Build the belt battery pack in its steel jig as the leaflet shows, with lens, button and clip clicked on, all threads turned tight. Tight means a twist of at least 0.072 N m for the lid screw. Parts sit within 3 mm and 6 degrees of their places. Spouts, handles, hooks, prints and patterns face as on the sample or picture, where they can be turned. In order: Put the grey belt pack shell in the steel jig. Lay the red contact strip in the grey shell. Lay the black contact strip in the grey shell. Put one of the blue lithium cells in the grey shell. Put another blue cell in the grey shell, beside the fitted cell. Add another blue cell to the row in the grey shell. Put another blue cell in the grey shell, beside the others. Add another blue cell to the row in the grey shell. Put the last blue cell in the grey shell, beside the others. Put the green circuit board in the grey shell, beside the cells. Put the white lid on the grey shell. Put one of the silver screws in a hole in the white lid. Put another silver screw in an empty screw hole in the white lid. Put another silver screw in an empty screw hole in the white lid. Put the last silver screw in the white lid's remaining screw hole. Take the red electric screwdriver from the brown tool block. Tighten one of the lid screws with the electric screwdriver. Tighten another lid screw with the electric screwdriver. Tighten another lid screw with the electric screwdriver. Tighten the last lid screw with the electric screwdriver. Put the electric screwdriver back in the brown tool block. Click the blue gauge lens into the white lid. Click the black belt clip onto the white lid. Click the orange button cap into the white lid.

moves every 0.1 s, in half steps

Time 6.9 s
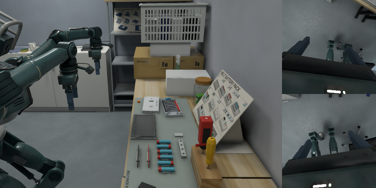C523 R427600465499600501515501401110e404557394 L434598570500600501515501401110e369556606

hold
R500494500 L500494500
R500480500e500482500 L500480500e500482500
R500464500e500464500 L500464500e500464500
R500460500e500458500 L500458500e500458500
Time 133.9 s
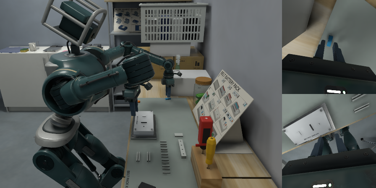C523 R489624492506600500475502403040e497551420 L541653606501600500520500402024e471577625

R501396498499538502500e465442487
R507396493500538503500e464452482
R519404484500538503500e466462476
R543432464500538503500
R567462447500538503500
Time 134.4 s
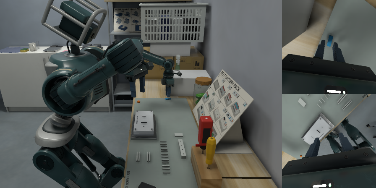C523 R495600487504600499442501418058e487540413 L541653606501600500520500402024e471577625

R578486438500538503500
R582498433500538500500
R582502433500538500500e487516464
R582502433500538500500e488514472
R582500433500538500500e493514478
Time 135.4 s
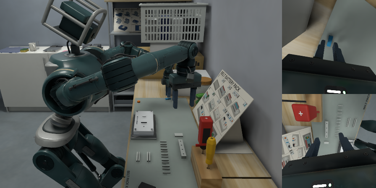C523 R541599450500600500402500478058e484549400 L541653606501600500520500402024e471578625

R582500436500538500500
R577502440500534500500
R560500454501524498500
R540500467501514498500
R520500485
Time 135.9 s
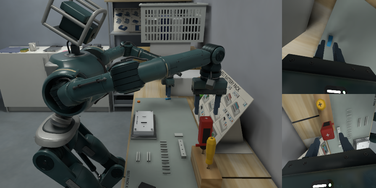C523 R557599437499600501400499502058e490553404 L541653606501600500520500402024e471577625

R507500497498500499500
hold
hold
hold
hold
R500512500
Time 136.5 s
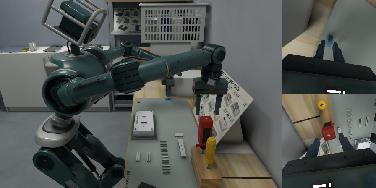C523 R558599437500600501400500501058e490553405 L541653606501600500520500402024e471577625

R500528500
R498550499e501514491
R501562498498500499500e501516491
R500558500
R500548500
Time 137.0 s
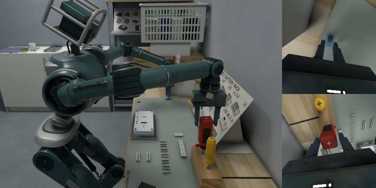C523 R558612437500600500400500501058e490557403 L541653606501600500520500402024e471578625

R500534500
R500524500
R500510500
hold
R500500500
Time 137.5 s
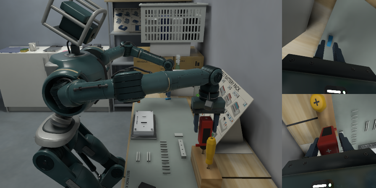C523 R558617437500600500400500501058e491559402 L541653606501600500520500402024e471577625

R500500500500500500460
R500500500500500500460
R500500500500500500460
R500500500500500500460
R500500500500500500490
R500500500500500500490
R500500500500500500490
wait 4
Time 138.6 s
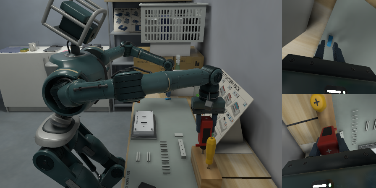C523 R558617437500600500400500501042e491559402 L541653606501600500520500402024e471578625

R500480500
R500460500
R499438502
R499428502
R499420502
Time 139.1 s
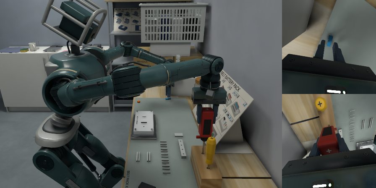C523 R558606437500600500400500501042e490555403 L541653606501600500520500402024e471578625

R495422507
R474440530e489466509
R449464557e483468500
R435488574e485478494
R432504579e490484497
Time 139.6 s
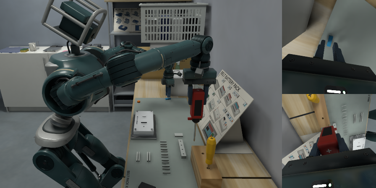C523 R548593448501600499400501501042e487547405 L541653606501600500520500402024e471577625

R431512581e493488503
R427514583e497488508
R429514582e501484516
R429514582e505484523
R431514581e506484529
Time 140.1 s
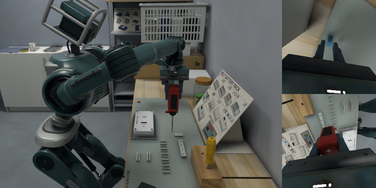C523 R528597470500600499400500501042e486543408 L541653606501600500520500402024e471577625

R431514581e509482536
R431512581e512482543
R433514577e511482547
R453520555e509490536
R472522532
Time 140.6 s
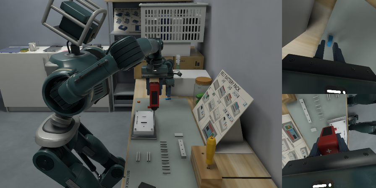C523 R511602490500600499400500501042e489539419 L541653606501600500520500402024e471577625

R488514514
hold
hold
R501498498
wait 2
R500504500
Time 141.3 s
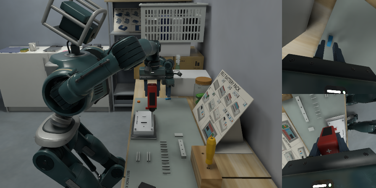C523 R509604492500600499400500501042e490539420 L541653606501600500520500402024e471577625

R497510500502500501500
R497514500
R500512500
R500512500
R500516500
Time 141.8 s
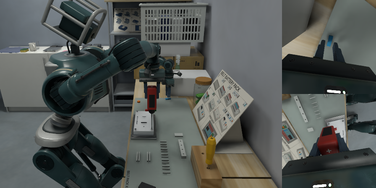C523 R509607492499600500400499501042e491540420 L541653606501600500520500402024e471577625

R500520500
R500524500
hold
hold
R500524500
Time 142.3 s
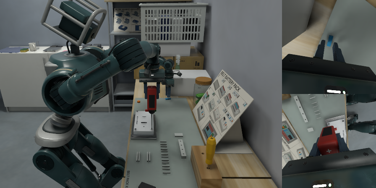C523 R509607492500600500400500501042e491540420 L541653606501600500520500402024e471577625

hold
hold
hold
hold
hold
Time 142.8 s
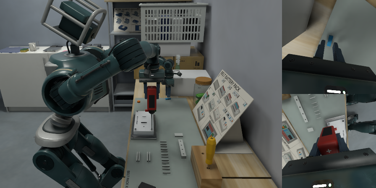C523 R509607492500600500400500501042e491541420 L541653606501600500520500402024e471577625

hold
R500522500
hold
R500522500
hold
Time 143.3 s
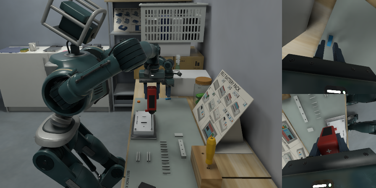C523 R509607492500600500400500501042e491541420 L541653606501600500520500402024e471577625

R500522500
hold
hold
hold
hold
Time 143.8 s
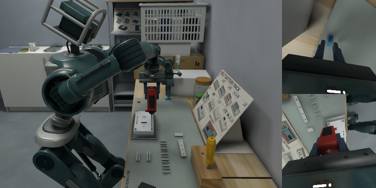C523 R509608492500600500400500501042e491541420 L541653606501600500520500402024e471577625

hold
hold
R500520500
hold
R500520500
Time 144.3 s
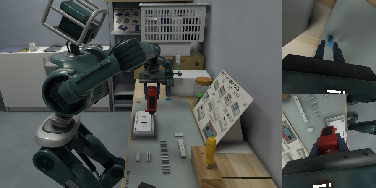C523 R509608492500600500400500501042e491541420 L541653606501600500520500402024e471577625

hold
R500520500
hold
hold
hold
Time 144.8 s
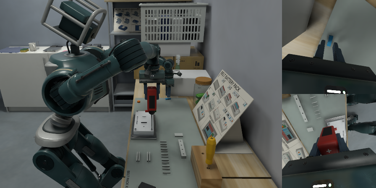C523 R509608492500600499400500500042e491541420 L541653606501600500520500402024e471577625

hold
hold
hold
hold
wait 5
R500510500502496501500
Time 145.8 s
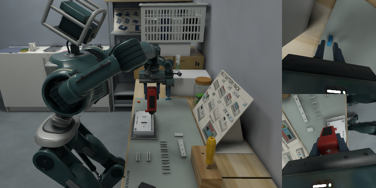C523 R509608492500600499400500500042e491541420 L541653606501600500520500402024e471577625

R500500500502490501500
R500496500502490501500
R500492500
R500486500
R497482500
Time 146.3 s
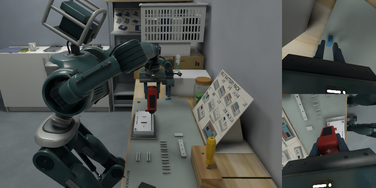C523 R509607492499600500400499494042e491541419 L541653606501600500520500402024e471577625

R486480500500502500500
R468478500498504499500
R436484501500506500500e478472497
R412494504500508500500
R424504500500508500500
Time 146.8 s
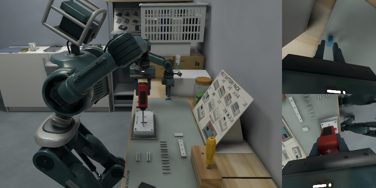C523 R496603492500600500400500499042e486536418 L541653606501600500520500402024e471577625

R448508500500506500500
R477506501
hold
hold
R500504500
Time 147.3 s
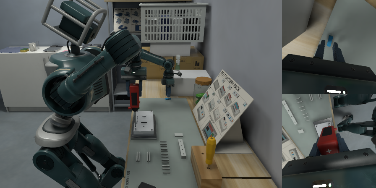C523 R489604492500600500400500502042e485534418 L541653606501600500520500402024e471577625

R500510500
R500514500
R500514500
R500514500
R500516500
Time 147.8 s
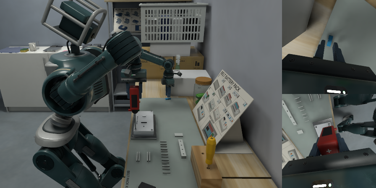C523 R489607492499600500400499502042e486535419 L541653606501600500520500402024e471577625

R500520500
R500524500
hold
hold
R501524498502500501500
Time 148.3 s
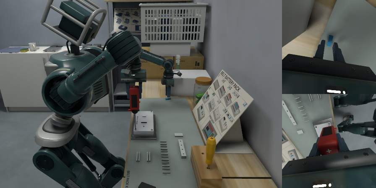C523 R489607492500600499400500502042e487535419 L541653606501600500520500402024e471577625

R501524498
hold
hold
hold
R501524498
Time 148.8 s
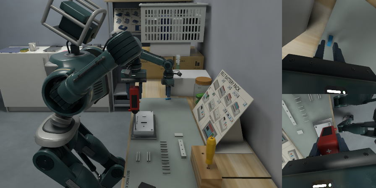C523 R489607492500600499400500502042e487535419 L541653606501600500520500402024e471577625

hold
hold
hold
hold
hold
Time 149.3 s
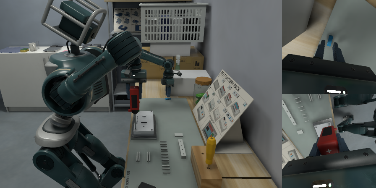C523 R489607492500600499400500502042e487536419 L541653606501600500520500402024e471577625

hold
R500522500
hold
hold
R501522498
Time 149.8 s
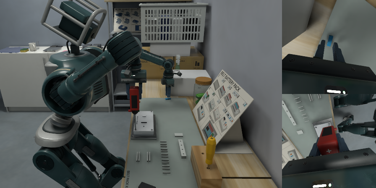C523 R489608492500600499400500502042e487536419 L541653606501600500520500402024e471577625

R501522498
hold
hold
hold
hold
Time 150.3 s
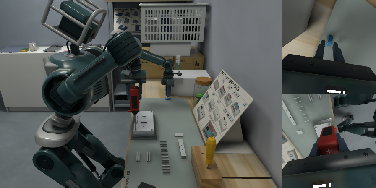C523 R489608492500600499400500501042e487536419 L541653606501600500520500402024e471577625

hold
hold
hold
R500520500
hold
hold
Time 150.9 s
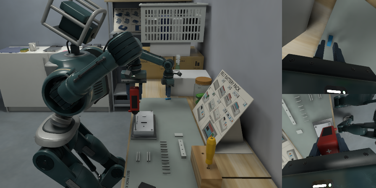C523 R489608492500600499400500500042e487536419 L541653606501600500520500402024e471577625

R501510498502496501500
R501500498502490501500
R498494499502492501500
R498490499500496500500
R499486502
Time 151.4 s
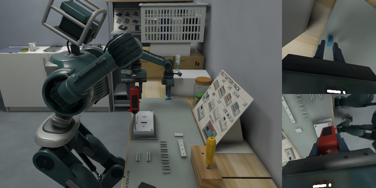C523 R489607492499600500400499495042e487536418 L541653606501600500520500402024e471578625

R500484503
R500482510e493486510
R501480526500502500500
R502486556
R503494583500504500500
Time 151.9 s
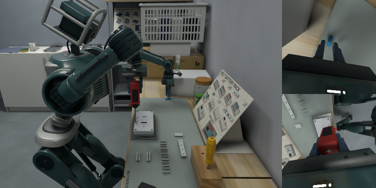C523 R489603501499600499400499496042e487534425 L541653606501600500520500402024e471577625

R501500596500504500500
R501500596501504498500
R502498597501504498500e502498594
R502498597501504498500e496502595
R501498599501504498500e494508594
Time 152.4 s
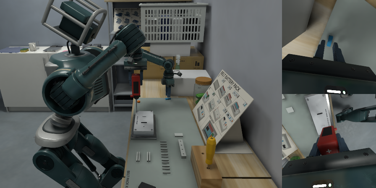C523 R489603528499600499400499500042e490533451 L541653606501600500520500402024e471578625

R500498593502504501500e492514587
R501504567
R503508541501502498500
R503504517
hold
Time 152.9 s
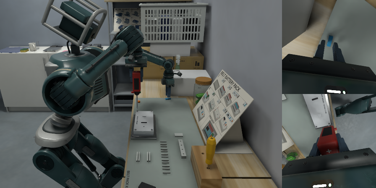C523 R489604541499600500400499502042e488537467 L541653606501600500520500402024e471578625

hold
hold
hold
R500504500
R500512500
R500514500
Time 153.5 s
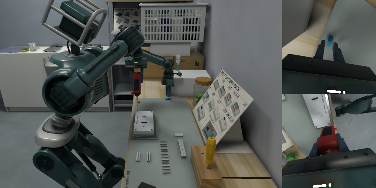C523 R489606541499600500400499502042e489537467 L541653606501600500520500402024e471578625

R500512500
R500512500
R502516501
R502520501
R500524500
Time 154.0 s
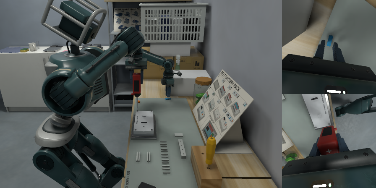C523 R489607541499600500400499502042e489538467 L541653606501600500520500402024e471577625

hold
hold
R503524500
hold
hold
